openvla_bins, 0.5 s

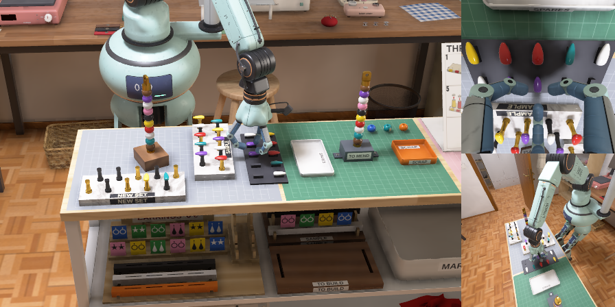R 60 -14 1745, -2 84 54, -41 49 -77, 35, tips 0 -25 133, 22 13 133, -22 13 132. Base. Camera 965, 1 -84 -54

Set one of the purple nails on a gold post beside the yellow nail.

128 133 132 128 129 129 62 128 128 128 128 128 128 128 128 128 128 128 128
